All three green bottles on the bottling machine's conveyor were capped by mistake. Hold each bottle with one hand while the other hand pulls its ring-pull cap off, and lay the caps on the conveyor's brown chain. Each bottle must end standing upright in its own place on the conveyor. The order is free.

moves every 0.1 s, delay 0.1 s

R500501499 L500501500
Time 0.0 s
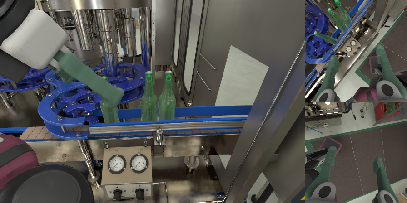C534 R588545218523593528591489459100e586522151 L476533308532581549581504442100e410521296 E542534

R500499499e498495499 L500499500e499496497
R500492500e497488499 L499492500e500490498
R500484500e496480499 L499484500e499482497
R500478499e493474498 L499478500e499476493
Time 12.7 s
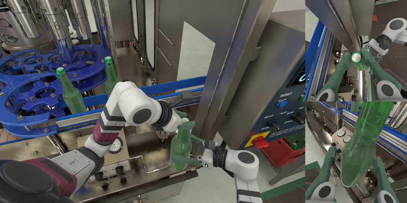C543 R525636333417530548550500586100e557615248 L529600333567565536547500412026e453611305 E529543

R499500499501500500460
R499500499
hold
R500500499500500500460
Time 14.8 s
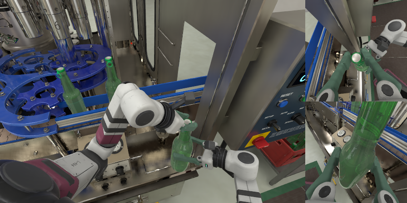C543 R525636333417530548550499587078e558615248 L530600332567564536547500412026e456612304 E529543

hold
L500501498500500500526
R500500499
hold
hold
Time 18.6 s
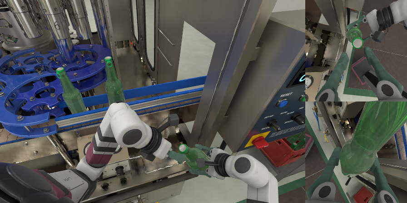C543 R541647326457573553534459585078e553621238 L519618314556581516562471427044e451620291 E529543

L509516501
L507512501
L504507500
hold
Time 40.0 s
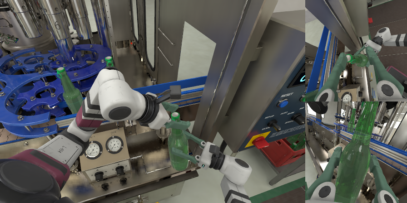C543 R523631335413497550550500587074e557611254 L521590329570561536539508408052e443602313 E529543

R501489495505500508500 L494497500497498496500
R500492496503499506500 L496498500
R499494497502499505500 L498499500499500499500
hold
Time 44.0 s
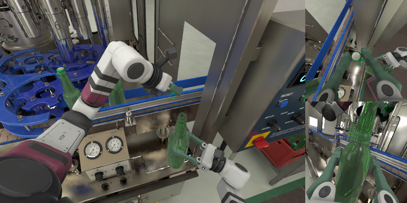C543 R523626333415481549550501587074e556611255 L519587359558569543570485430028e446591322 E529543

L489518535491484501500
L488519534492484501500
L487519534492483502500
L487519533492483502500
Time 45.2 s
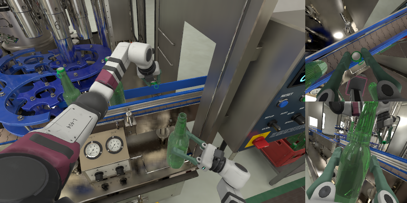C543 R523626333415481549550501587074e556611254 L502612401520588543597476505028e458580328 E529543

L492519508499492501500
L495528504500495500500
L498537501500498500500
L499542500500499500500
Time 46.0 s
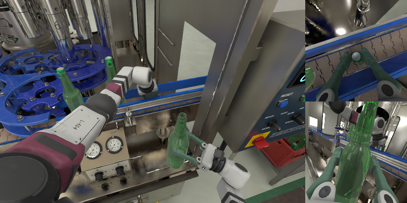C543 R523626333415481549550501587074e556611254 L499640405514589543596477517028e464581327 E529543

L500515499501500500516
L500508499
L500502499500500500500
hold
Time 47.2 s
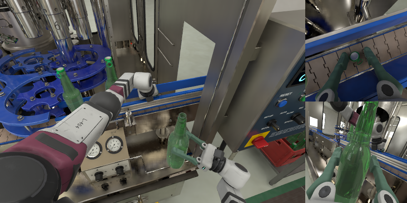C543 R523626333415480549549501587074e556611255 L499644406514589544596476517043e467580328 E529543

hold
R498500501
hold
R498499501 L497503499
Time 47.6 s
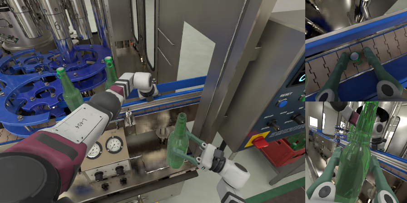C543 R523626333415480549549501587074e556611255 L499644406514589544596476517043e467580328 E529543

R498499501
hold
L497501499
L497493500
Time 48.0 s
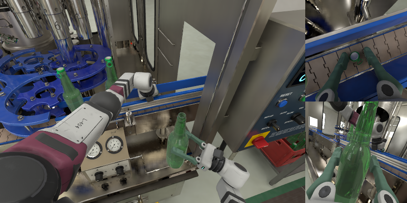C543 R523626333415480549549501587074e556610255 L499644406514589544596476516043e467580328 E529543

L497481500
L498467499
L500458498
L501455498
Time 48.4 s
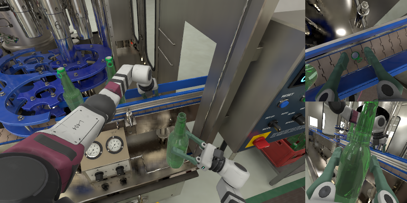C543 R523626333415481549549501587074e556610255 L499634405514589544596477517044e464582327 E529543

L502455497500501500500
L502464494500503500500
L502475491501506500500
L504482485501509500500
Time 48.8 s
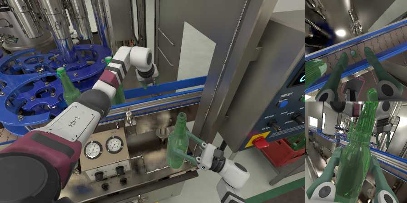C543 R523626333415481549550501587074e556610255 L499618405515589544596477514044e460579329 E529543

L504485478502513499500
L506484471503515499500
L507483467504517499500
L507483464505518499500
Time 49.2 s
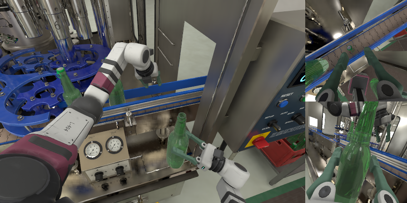C543 R523626333415481549549501587074e556610255 L502609394525587543597476493044e454583327 E529543

L507484463506517500508
L506484462507517500500
L506484461507517499500
L506484460507517499500
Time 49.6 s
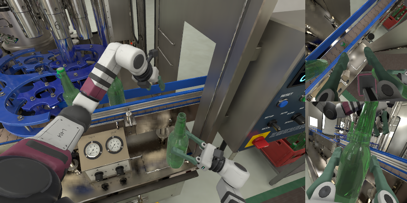C543 R523626333415481549549501587074e556610255 L504602378536582544591478466044e445589323 E529543

L506484459507517500500
L506485458507516500500
L507486458508516499500
L507487457508516499500
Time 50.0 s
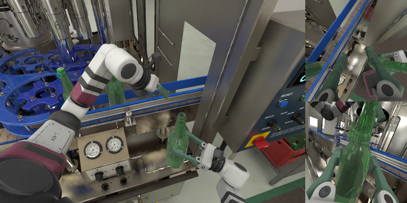C543 R523626333415481549549500587074e556610255 L507595363546577544582483445052e438590320 E529543

L507488457508516499500
L508490457509516498500
L510492458509516498500
L510494460508515497500
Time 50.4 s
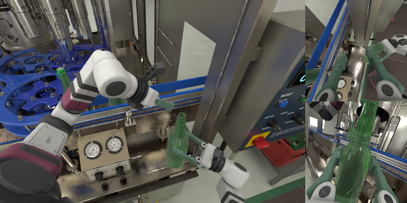C543 R523626333415481549549501587074e556610255 L510590345557571542566491425052e433591318 E529543

L510497463507514497500
L509499471505511498500
L507499481503507498500
L503500490
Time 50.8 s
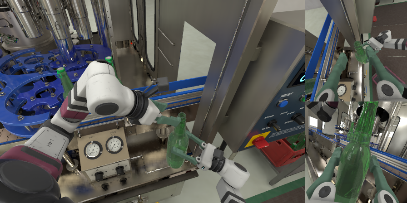C543 R523626333415481549549501587074e556610255 L514589330567564537550498413052e433594316 E529543

hold
L500500499500501500500
L500500499
hold
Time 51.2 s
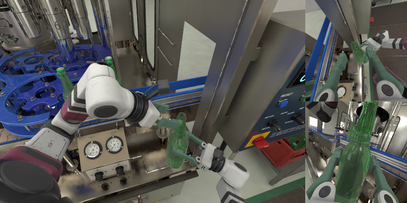C543 R523626333415481549550501587074e556610255 L515588328569563535547498412052e434595316 E529543

hold
hold
R500499499
R501499498
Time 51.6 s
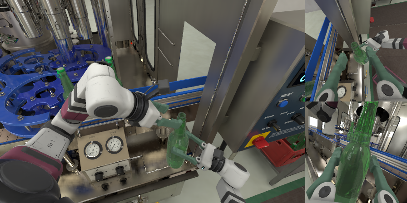C543 R523626333415481549549501587074e556610255 L515588328569563535547498412052e433595316 E529543

hold
R500499499
hold
hold
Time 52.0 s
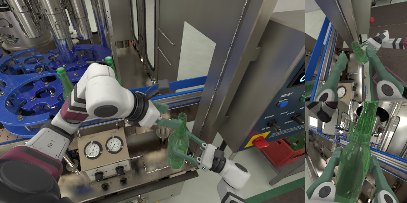C543 R523626333415481549550501587074e556611255 L515588328569563535547498412052e433595316 E529543

L505506501
L511512504
L517516506
L520518508
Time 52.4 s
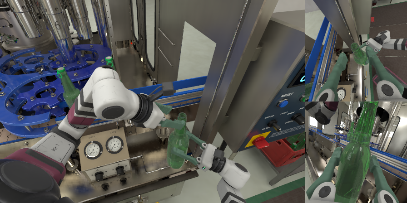C543 R523626333415481549550501587074e557611255 L518592329569563535547498412052e437599314 E529543

L517516507
L511511504
L505505501
hold
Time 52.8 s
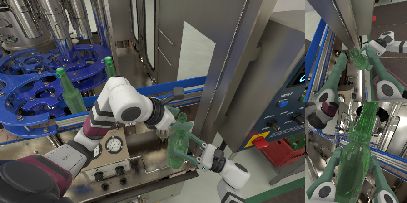C543 R523626333415481549550501587074e556611255 L524598333569564535547498412052e446608308 E529543

hold
L499500498500500499460
L500500498500500500460
L500501498500500500460
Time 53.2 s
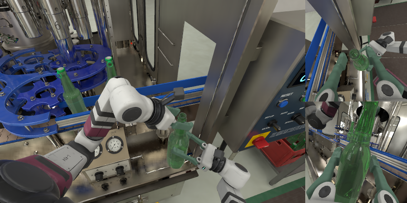C543 R523626333415481549549501587074e556611255 L525597333569563535547498412052e447608308 E529543

L500501498500500500460
L500500498500500500460
L500500498500500500464
hold
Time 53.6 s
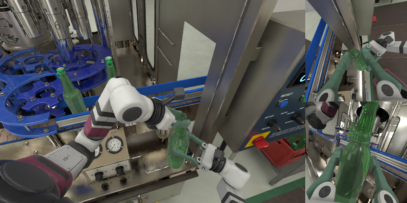C543 R523626333415480548549500587074e556611255 L525598333569563535547498412025e447608308 E529543

hold
hold
hold
R500501500500500500526
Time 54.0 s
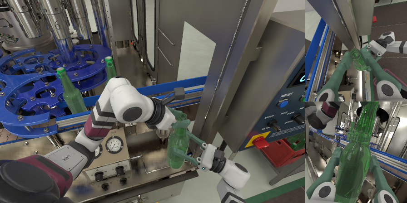C543 R523626333415480548549500587074e556611255 L525598333569563535547498412025e447608308 E529543

hold
hold
hold
R499502499 L499497498501500499500
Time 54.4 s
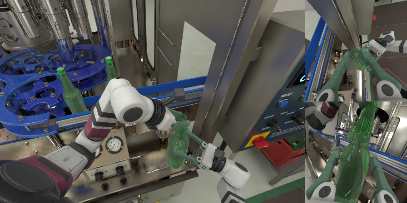C543 R523626333415480548549500587085e556610255 L525598333568564535547498412025e447609307 E529543

hold
hold
hold
L498497499
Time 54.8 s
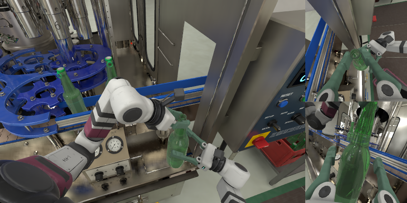C543 R523626333415480548549500587100e556610255 L525598333569564535547498412025e447609307 E529543

L493497502
L487498505
L480499509
R499501499 L475498512
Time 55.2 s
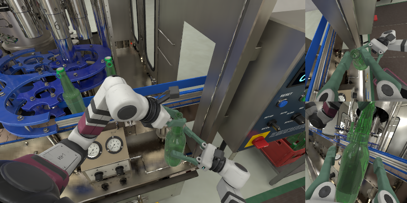C543 R523626333415480549549500587100e556610255 L521598335569563535547498412025e442606308 E529543

L471498515
L473496515501499500500
L479494514501497500500
L487490512501495500500
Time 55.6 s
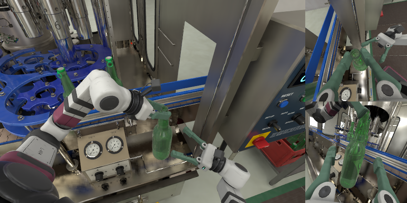C543 R523626333415480548549500587100e557610255 L510597342569564536548498412025e425597309 E529543

L494486511501494500500
L498479512501492500500
L498475515501489500500
R500501499 L497472519501487500500
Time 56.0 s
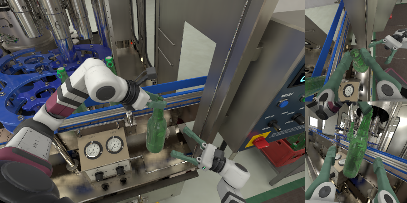C543 R523626333415480549549500587100e557610255 L507591348564564543557498418025e422590313 E529543

L494468522501485500500
L492465524501483500500
L490463524501481500500
L488463522501481500500
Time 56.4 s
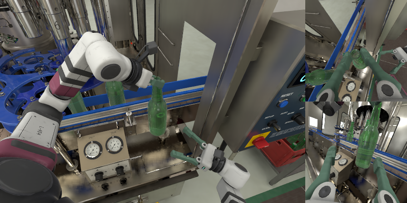C543 R523626333415480549550500587100e556610255 L505580358554564555572499431024e428581321 E529543

L485464521501481500500
L482467521501481500500
L479471520501482500500
L478476518502484500500
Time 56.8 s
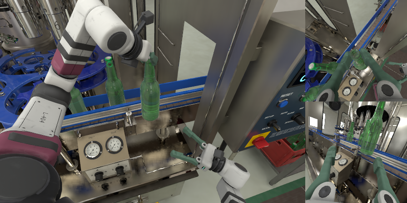C543 R523626333415480549549500587100e556610255 L497564370533565569590499457024e435571327 E529543

L478480516502485500500
L480484513501487500500
L483488509501490500500
L486491511501493500500
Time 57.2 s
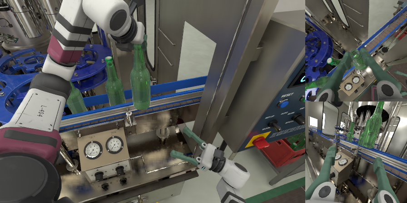C543 R523626333415480549549500587100e557610255 L488557378518565574597499477024e437564329 E529543

L487492517501495500500
L487494523501496500500
L488496528
L490497527
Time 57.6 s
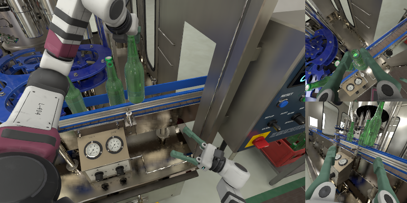C543 R523626333415480549549500587100e556610255 L483555386512565575599499484024e436562330 E529543

L492497522
L496500514
L498505505
L500511499
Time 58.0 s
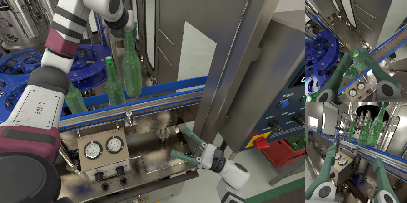C543 R523626333415480549550500587100e557610254 L479556398512565575599499485024e437561329 E529543

L500516497
L500520496
L500522496
L501523497
